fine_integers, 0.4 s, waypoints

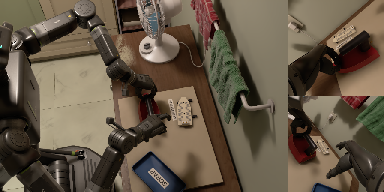R 524 -166 162, 33 19 -92, 79 47 38, 96, tips 15 -12 123, 24 105 124, 6 106 125, -10 40 66, -22 39 60. L 518 54 76, -1 0 -100, -100 4 1, 20, tips 15 -30 124, 24 -65 125, 6 -65 125, -10 -40 60, -21 -40 54. Camera 422 -836 1343, 6 58 -82, 98 -19 -6
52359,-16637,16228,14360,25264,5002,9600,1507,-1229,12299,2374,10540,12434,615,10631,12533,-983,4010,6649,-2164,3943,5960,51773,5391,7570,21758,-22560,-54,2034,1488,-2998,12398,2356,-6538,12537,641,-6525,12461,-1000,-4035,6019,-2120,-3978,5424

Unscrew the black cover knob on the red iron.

52380,-16672,16175,14359,25266,4986,9600,1492,-1200,12307,2311,10563,12425,595,10631,12533,-968,4012,6660,-2145,3945,5947,51810,5442,7618,29389,-11089,49,599,1507,-3482,12302,2291,-6178,12457,635,-6395,12444,-994,-4179,5764,-2081,-4002,5338
